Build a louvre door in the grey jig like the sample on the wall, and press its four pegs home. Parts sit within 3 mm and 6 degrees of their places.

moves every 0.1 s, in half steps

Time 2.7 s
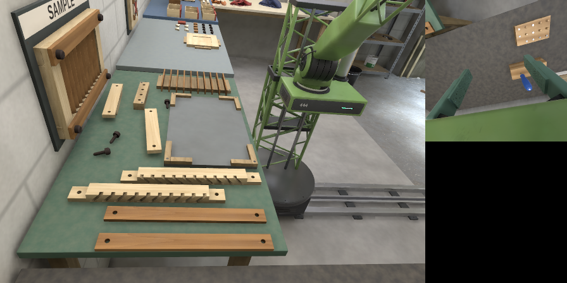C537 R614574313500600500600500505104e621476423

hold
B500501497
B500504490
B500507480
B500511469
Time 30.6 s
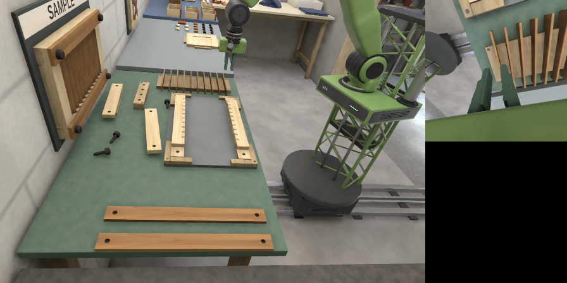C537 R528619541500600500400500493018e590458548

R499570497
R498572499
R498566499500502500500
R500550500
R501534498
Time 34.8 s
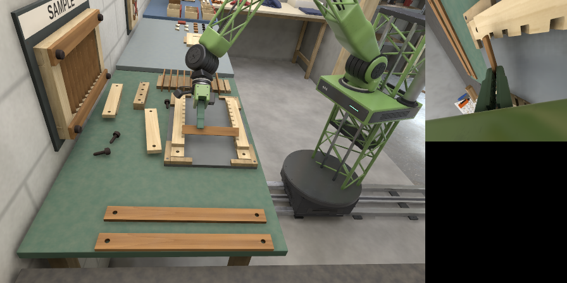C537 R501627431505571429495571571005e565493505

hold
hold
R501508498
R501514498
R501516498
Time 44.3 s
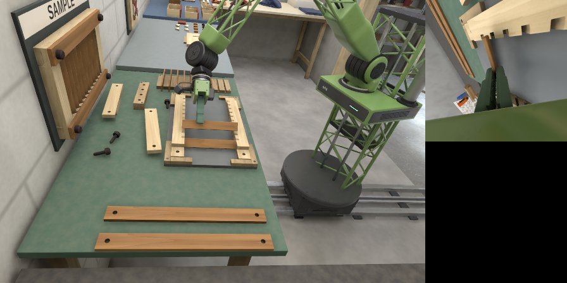C537 R500627438505571430495571571005e564492509

hold
hold
R503508499
R503514499
R501516498500502500500
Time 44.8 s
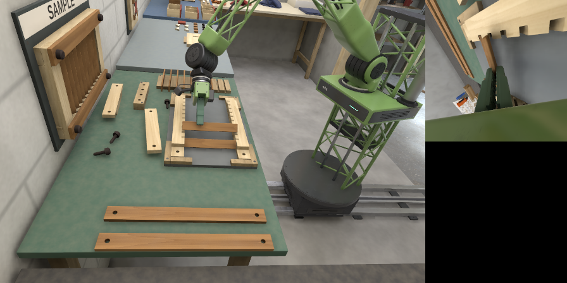C537 R500629438505571430495571571005e564493509

R500514500
R498508499
R496506500
R497504501
R500506500
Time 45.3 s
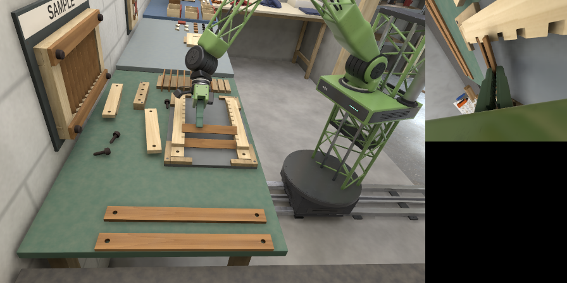C537 R500630437505570429495571570005e563494508

R501508496
R501514492
R501518486
R500522483
R500520483
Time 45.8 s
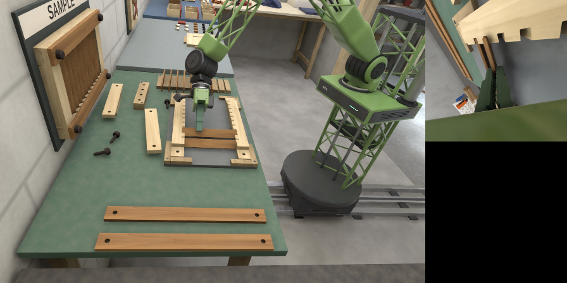C537 R500633434505570429495571570005e562496506

R501518486
R503514488
R501510492
hold
hold
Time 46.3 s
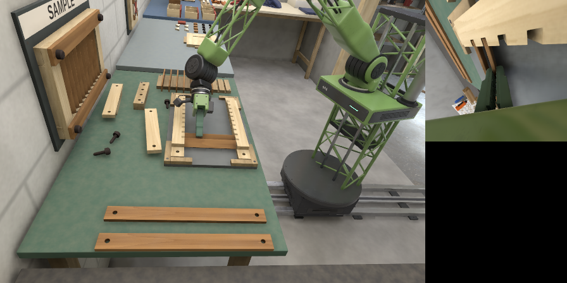C537 R501636432505571429495571570005e561498504

R500502500502500501510
R500502500502500501509
R500502500500500500500
hold
R499496502
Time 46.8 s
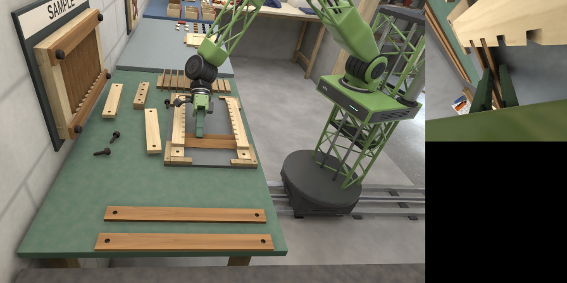C537 R501636432505571430495570571015e561498504

R499480513
R499462530500498500503
R501450556503492503500
R503450579508482507500
R510468601514466514500
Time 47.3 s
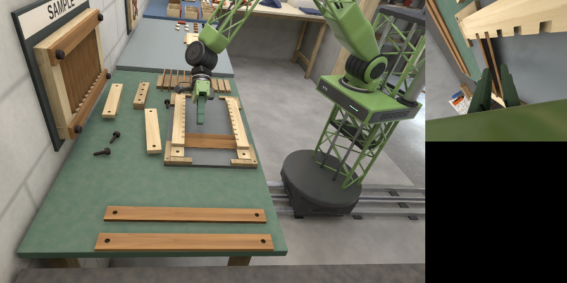C537 R501626443507573432489568572018e565490512

R517490614518454520500
R519502621519448523500
R519502621521446523500
R516504622522446521500
R514502622522446521500
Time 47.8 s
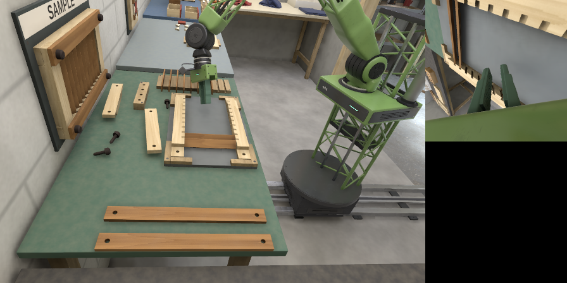C537 R506625475518586452443549566018e567483525

R514500624521446523500
R514502624521448523500
R514500624521448523500
R512500623523446524500
R510500622523446524500
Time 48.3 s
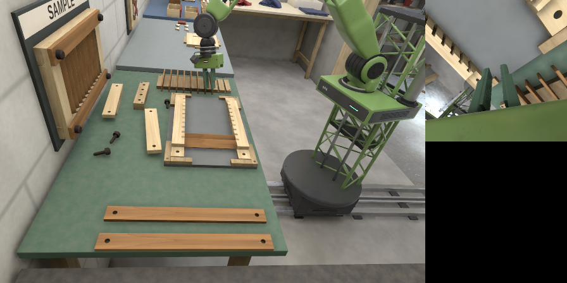C537 R509625508515596478410522536018e572475536

R509500624522448521500
R508498617522450521500
R506500605520454521500
R505512575514466514500
R501526546510480508500
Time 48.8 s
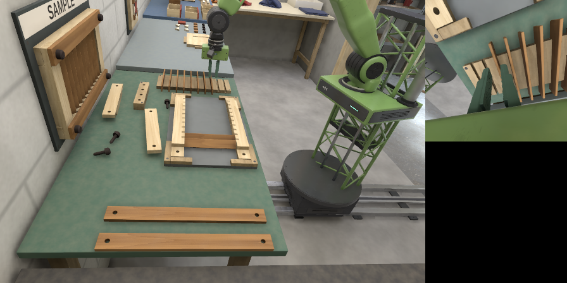C537 R512626536502600497400502498018e577469546

R501520520505490504500
hold
hold
hold
R500524500
